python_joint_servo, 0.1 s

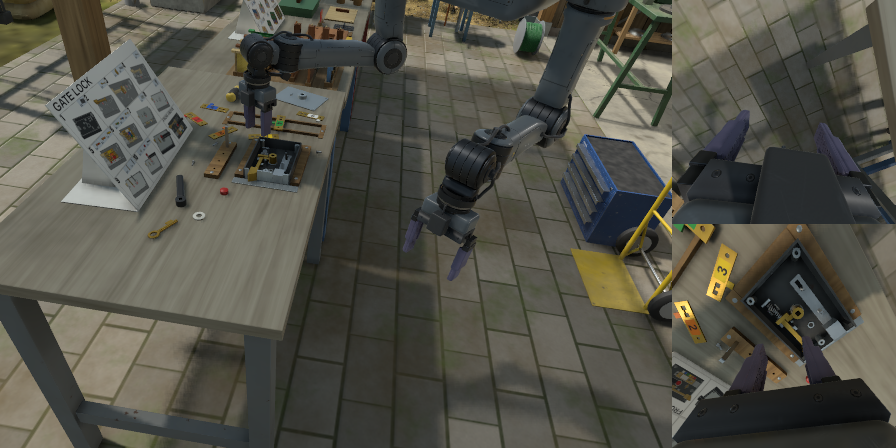R joints -9 -6 26 109 -5 -98 -25, 340 -381 119, 0 1 -100, -7 100 1, 50. L joints -5 0 1 106 2 -91 -3, 441 253 143, 18 0 -98, 0 -100 0, 94. Torso joints 664. Base. Camera 1089 511 761, -61 -47 -64, -67 74 10
right.servo_j([-0.161, -0.103, 0.459, 1.900, -0.095, -1.711, -0.442])
right.gripper.move(0.050)
left.servo_j([-0.080, -0.007, 0.017, 1.852, 0.033, -1.596, -0.050])
left.gripper.move(0.094)
torso.move(0.664)
base.move(0.000, 0.000, 0.000)

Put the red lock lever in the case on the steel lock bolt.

right.servo_j([-0.108, -0.065, 0.550, 1.841, 0.006, -1.709, -0.329])
